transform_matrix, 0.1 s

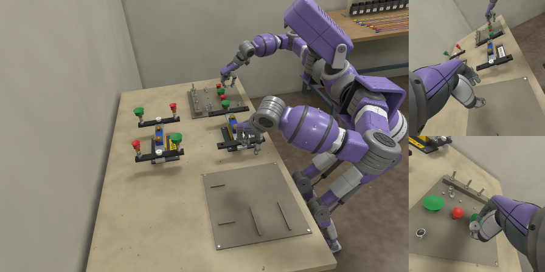R 448 -444 73, 1 -1 -100, 98 -20 1, 10, tips 16 29 124, 16 64 125, 7 44 63, -10 42 56. L 506 247 196, 0 1 -100, -38 93 0, 42, tips 15 -18 124, 24 -75 126, 6 -75 125, -10 -40 66. Base. Camera 707 982 825, -5 -80 -60, -99 13 -9
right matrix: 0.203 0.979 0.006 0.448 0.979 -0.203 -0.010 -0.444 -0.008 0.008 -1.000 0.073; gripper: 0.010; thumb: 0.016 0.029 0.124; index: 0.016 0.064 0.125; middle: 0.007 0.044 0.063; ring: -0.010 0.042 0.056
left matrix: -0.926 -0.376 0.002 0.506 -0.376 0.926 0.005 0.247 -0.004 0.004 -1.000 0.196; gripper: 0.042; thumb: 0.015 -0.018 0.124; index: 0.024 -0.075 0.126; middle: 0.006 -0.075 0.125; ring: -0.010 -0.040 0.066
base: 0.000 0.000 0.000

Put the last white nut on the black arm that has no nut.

right matrix: 0.048 0.999 0.005 0.458 0.999 -0.048 0.000 -0.395 0.000 0.005 -1.000 0.082; gripper: 0.000; thumb: 0.017 0.044 0.120; index: 0.018 0.048 0.120; middle: 0.007 0.045 0.063; ring: -0.010 0.043 0.055
left matrix: -0.926 -0.376 0.002 0.506 -0.376 0.926 0.005 0.247 -0.004 0.003 -1.000 0.196; thumb: 0.015 -0.019 0.124
